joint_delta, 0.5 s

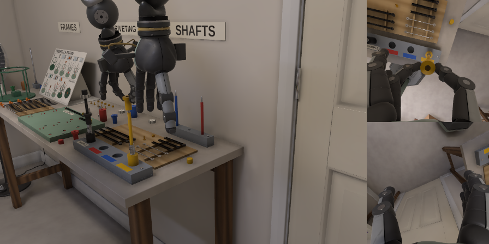R joints -39 133 22 112 -54 21 52, 483 -374 274, 0 0 -100, 0 100 0, 126, tips 0 -75 145, 23 74 147, 0 74 147, -23 74 147. L joints 114 -12 -117 95 -69 12 -45, 473 -66 239, 20 17 -96, 52 -85 -4, 20, tips 0 20 144, 23 -78 145, 0 -18 146, -23 -80 145. Torso joints 834. Base. Camera 325 -989 465, 30 90 -32, 94 -33 -4

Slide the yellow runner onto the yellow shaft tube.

L486496490495506489501485t500488496i500500500m500518493r500500500 B500500500
